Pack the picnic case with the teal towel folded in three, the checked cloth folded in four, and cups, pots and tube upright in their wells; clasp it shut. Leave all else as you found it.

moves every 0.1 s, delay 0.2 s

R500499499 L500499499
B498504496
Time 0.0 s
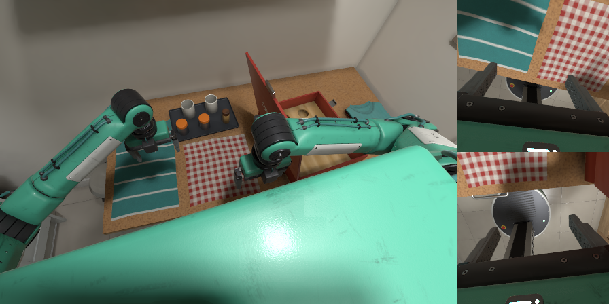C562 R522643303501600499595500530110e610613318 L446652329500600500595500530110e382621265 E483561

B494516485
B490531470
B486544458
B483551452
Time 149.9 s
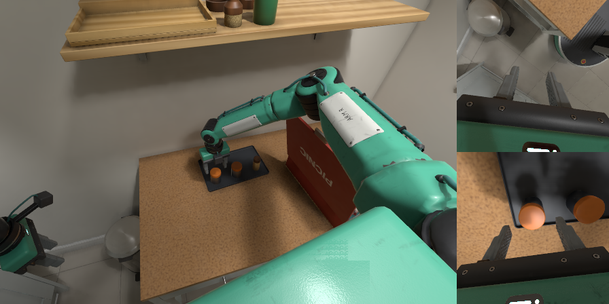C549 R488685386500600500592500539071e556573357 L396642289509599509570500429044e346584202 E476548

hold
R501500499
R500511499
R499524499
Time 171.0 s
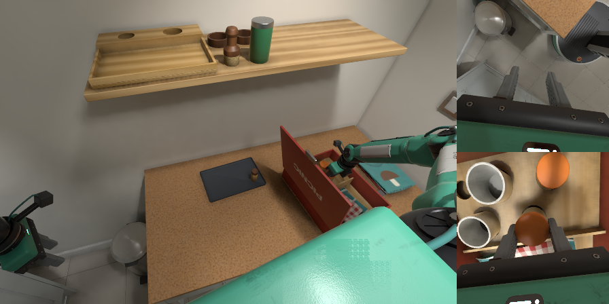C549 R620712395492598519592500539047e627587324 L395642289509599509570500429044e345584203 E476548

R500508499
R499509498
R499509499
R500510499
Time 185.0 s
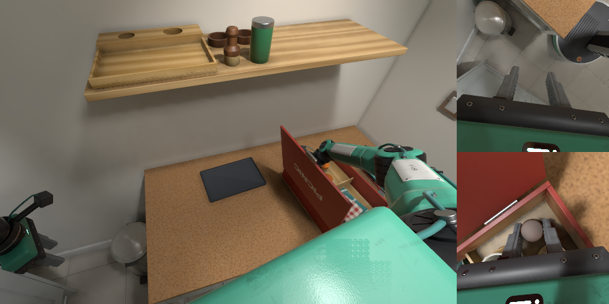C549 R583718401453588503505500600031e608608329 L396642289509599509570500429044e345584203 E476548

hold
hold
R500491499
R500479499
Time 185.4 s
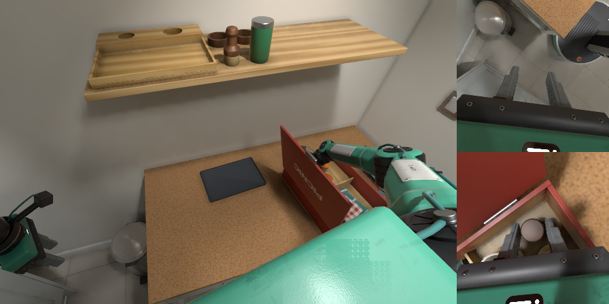C549 R583718401453588503505500600039e607609329 L396642289509599508570500429044e345584202 E476548

R502466498e523472500
R504457497e528465497
R510451495499504500500e532462492
R516449494497510499500e533461488
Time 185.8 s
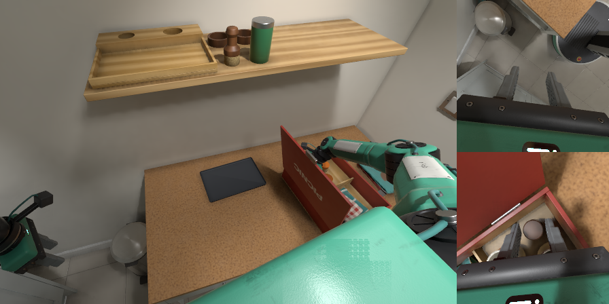C549 R583711401454589503505500600039e613602328 L396642289509599508570500429044e345584202 E476548

R523450492496515498500e532460484
R526452490496516498500
R528453488496517498500
R527453488496517497500
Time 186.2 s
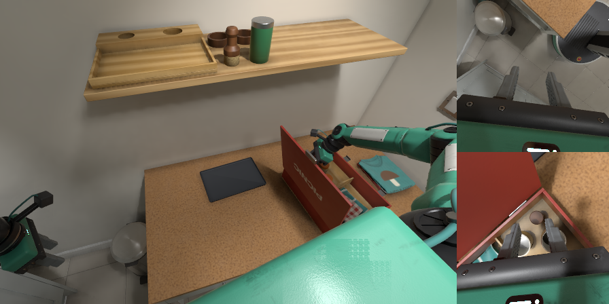C549 R589691399456590506518502598039e628585323 L396642289509599508570500429044e345584202 E476548

R521451487496517497500
R511451483496517497500
R500452479496517498500
R490453476496517498500
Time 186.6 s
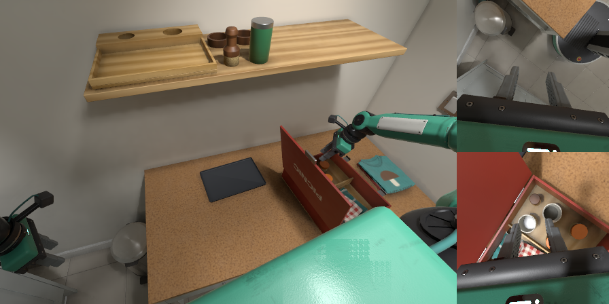C549 R600671394462592511542506591039e639570312 L395642289509599508570500429044e345584203 E476548

R483455475496517498500
R480455475496517497500
R479455475496517497500
R479456474496517498500
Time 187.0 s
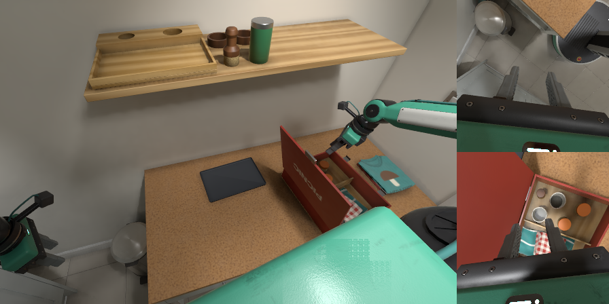C549 R597652386469594515563509577039e647560300 L395642289509599508570500429044e345584203 E476548

R480456473495517498500e506494484
R481456474495517498500e505498486
R477460474496516498500
R471468473496514498500
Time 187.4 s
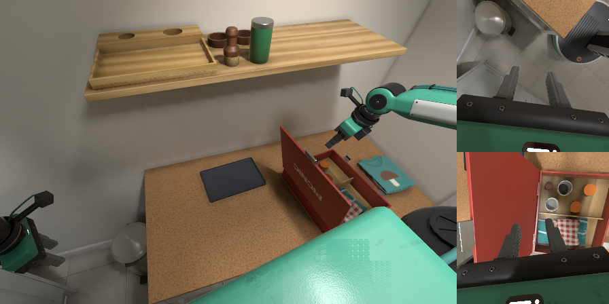C549 R589633375477596517581509558039e650554291 L395642289509599508570500429044e345584203 E476548

R466481475497510499500
R462495479
R464504483
R472507487
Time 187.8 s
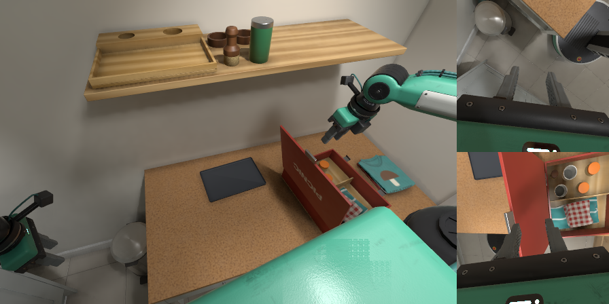C549 R578620365484597516591509540039e651554290 L395642289509599509570500429044e345584203 E476548

R482505491500500500500
R492502494
hold
hold
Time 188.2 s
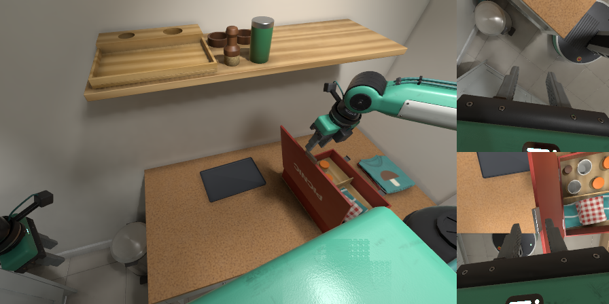C549 R566622359484597516592509539039e649556295 L395642289509599508570500429044e345584203 E476548

hold
hold
hold
hold
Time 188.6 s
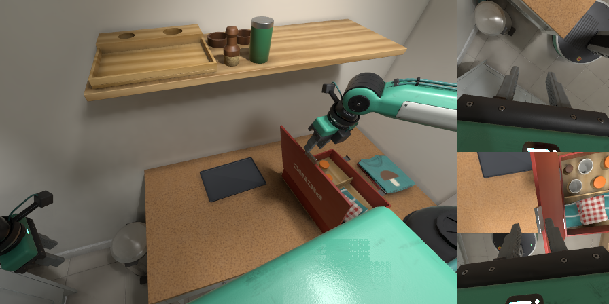C549 R565622359484597516592509539039e649556296 L395642289509599509570500429044e345584203 E476548

hold
R499500498
hold
R498499498 B500498499
R496499498 B500497499
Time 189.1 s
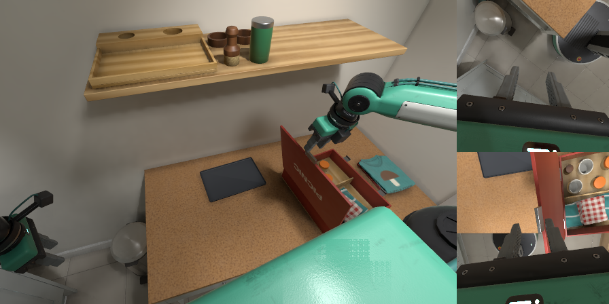C549 R565622359484597516592509539039e649557296 L395642289509599509570500429044e345584203 E476548

R496499498 B500496499
R495500498 B500496499
R494499498500499500500 B500495498
R492499497 B500494497
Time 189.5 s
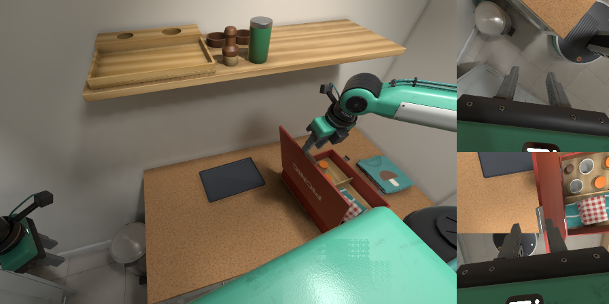C549 R564622359484597516592509539039e648557297 L395642289509599509570500429044e345584203 E476548

R491499497 B500492497
R490499497 B500492497
R490499497500499500500 B500491497
R488499496 B500491496
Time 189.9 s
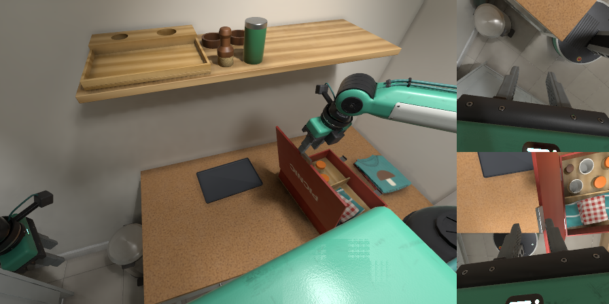C549 R560622358484597516591509540039e648558300 L396642289509599509570500429044e345584203 E476548

R487499496500499500500 B500490496
R486499496 B500489496
R485499495500499500500 B500488496
R485500495 B500488495
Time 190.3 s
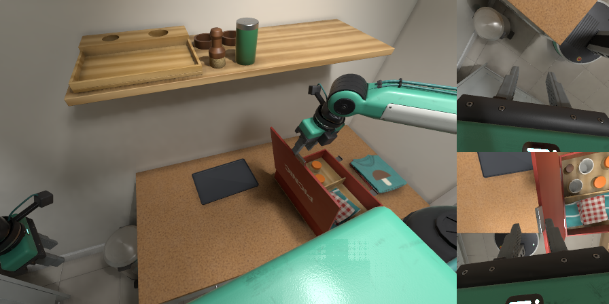C549 R555622357484597515591509541039e645560304 L395642289509599509570500429044e345584203 E476548

R484500495500499501500 B500487495
R483499495 B500486495
R482499494500499500500 B500486495
R482499494500498500500 B500485494
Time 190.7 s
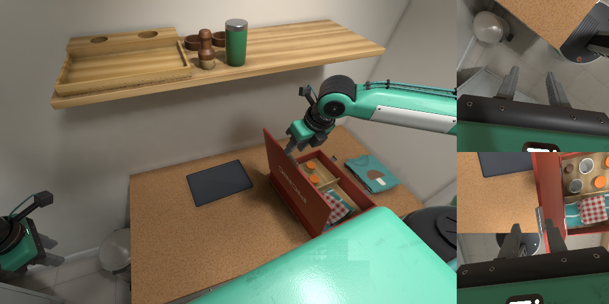C549 R549622355483597515590509542039e642563309 L396642289509599509570500429044e345584203 E476548

R480499494 B500485494
R480499494500499500500e486507519 B500484494
R480499494500499500500e486504519 B500484494
R480499494e486506518 B500483494
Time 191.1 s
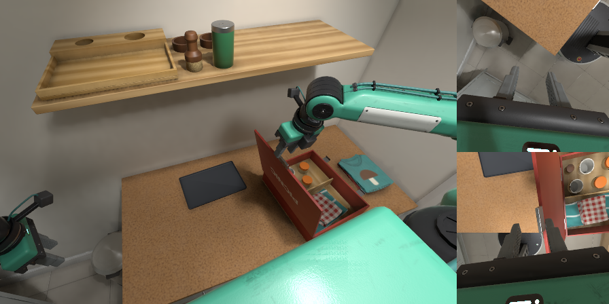C549 R541622353483597515589509544039e638566315 L396642289509599509570500429044e345584203 E476548

R479499493500499500500 B500483493
R478499492500498500500 B500483493
R478499493 B499483493
R479500493500499500500 B499483494
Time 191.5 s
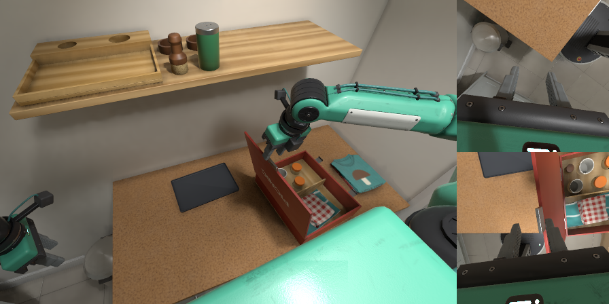C549 R532622351483597514589509545039e632569323 L396642289509599508570500429044e345584203 E476548

R478499491500499500500 B500482493
R478499491500498500500 B500482493
R478499493 B500482493
R478500493501499500500 B500482493
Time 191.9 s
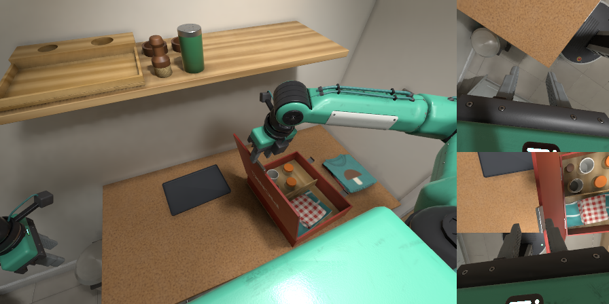C549 R523622348483598514588509547039e624573331 L396642289509599509570500429044e345584203 E476548

R478499492501498500500 B500482493
R478499491 B500482493
R479499491500499501500 B500482494
R478499492500499501500e478504514 B500482494
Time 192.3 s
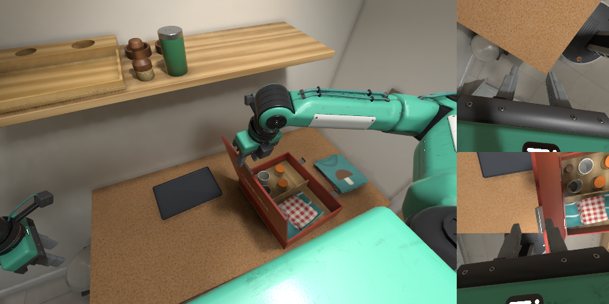C549 R513622345483597514587508549039e615576337 L396642289509599508570500429044e345584203 E476548

R479499492500498500500e476503514 B500482493
R479499492e475503514 B500483493
R480500492500499500500 B500483494
R480499492500499500500 B500484494
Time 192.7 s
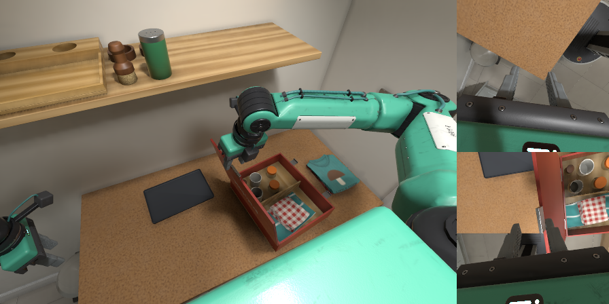C549 R504622343482597514586509551039e606578343 L396642289509599509570500429044e345584203 E476548

R481498491 B500484494
R482499492500499500500 B500484494
R482500492500498500500 B500484494
R483500493 B500486494
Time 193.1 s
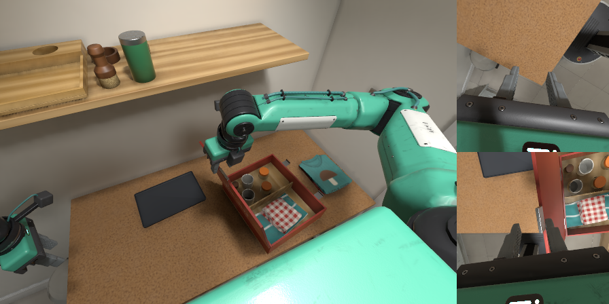C549 R495622339482597513585508552039e596580348 L396642289509599509570500429044e345584203 E476548

R484499492500499501500 B500486494
R484499492500499501500 B500486495
R485499493 B500487495
R487499494500499500500 B500488496
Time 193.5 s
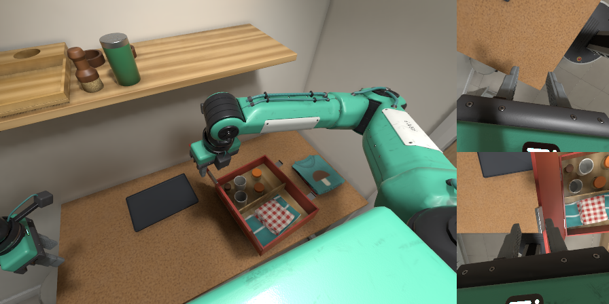C549 R488622337482597513584509554039e587581351 L396642289509599509570500429044e345584202 E476548

R487499494 B500489496
R487499493500499500500 B500489496
R488499494 B500490496
R490499495 B500491496
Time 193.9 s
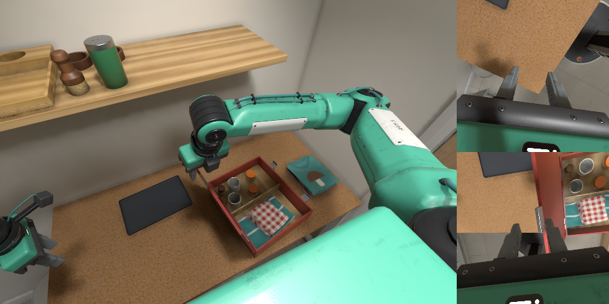C549 R481622334481597513583509555039e579583352 L396642289509599509570500429044e345584203 E476548

R491499495500499500500 B499492497
R492499495 B500492497
R493499495 B500493497
R495499497 B500494498
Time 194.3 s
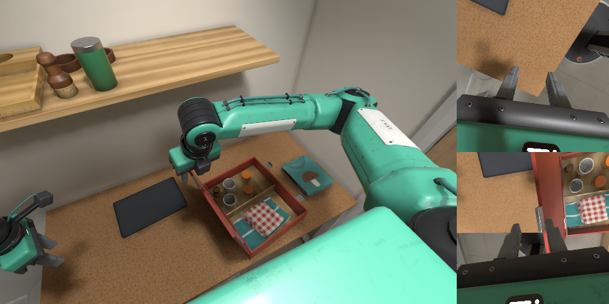C549 R476622332481598512583509556039e574583353 L396642289509599508570500429044e346584202 E476548

R495500498 B500495498
R496499497 B500496498
R497499497 B500497499
R499499497 B500498500
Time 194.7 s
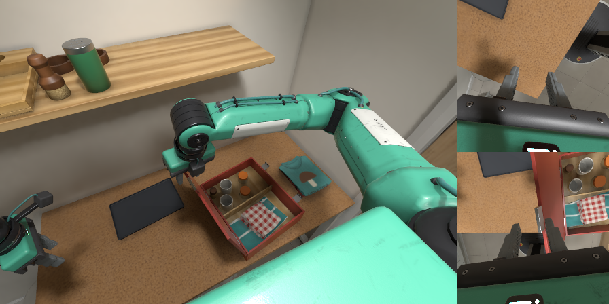C549 R473622331481598512583509556039e570584354 L396642289509599509570500429044e346584203 E476548

R500499498500499501500 B500498499
hold
hold
hold
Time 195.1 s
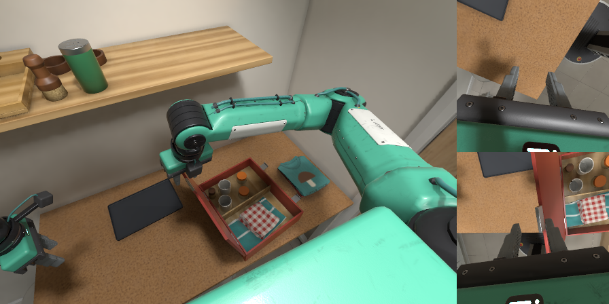C549 R472622330481597512582509556039e569584354 L396642289509599509570500429044e346584203 E476548

hold
hold
hold
L502501499
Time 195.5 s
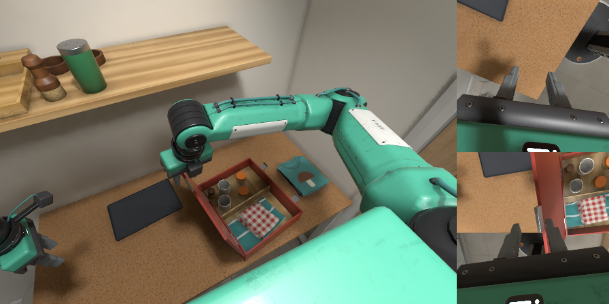C549 R472622331481597512582509557039e569584354 L396642289509599509570500429044e346584203 E476548

Re499502501 L502504499e500506502
R502498499e498504501 L501507499e500510502
Re498505502 L501508500e500512502
Re498505502 L501510500e500512502
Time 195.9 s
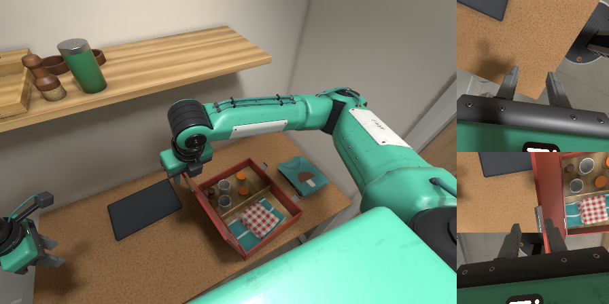C549 R472622331481597512582509557039e569584354 L396642289509599509570500429044e346584203 E476548

Re497507502 L501513499e500515502
Re497508502 L501515499e500517502
Re497509502 L502516499e500519502
Re496509502 L502517499e500520502
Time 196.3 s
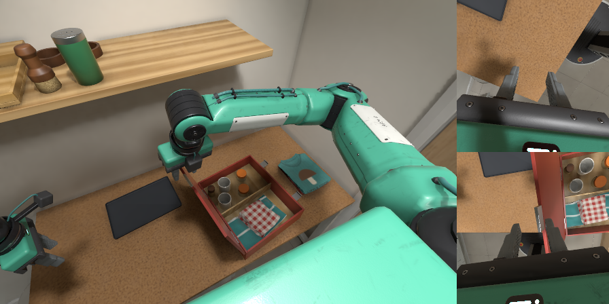C549 R472616331481597512582509557039e568581355 L396642289509599509570500429044e346584203 E476548

Re496510502 L502520499e500522502
Re496510502 L501520499e500522502
Re496510502 L501521499e500523502
Re496510502 L501521499e500524502
